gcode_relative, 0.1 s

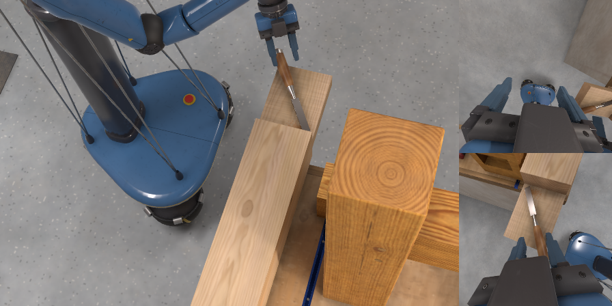R 548 -61 179, 28 -43 -86, -87 -49 -4, 42. L 681 217 252, 6 -1 -100, 7 -100 1, 94. Camera 845 -907 1637, -22 35 -91, 95 30 -11

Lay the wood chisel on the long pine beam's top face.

T1 G91 G1 X-1.9 Y1.2 Z-7.4 A-1.0 B0.0 C1.1 S42.1
